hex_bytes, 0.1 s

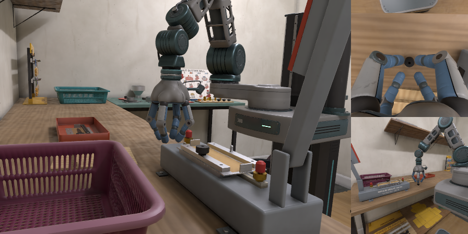R -12 180 825, 0 100 0, -36 0 -93, 37, tips 0 -28 158, 28 0 157, 0 28 158, -28 0 157. Camera 230, 1 15 99, 100 -3 0

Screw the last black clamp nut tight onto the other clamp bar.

7FA802855800800800C4A800800800800800800800800800800800800
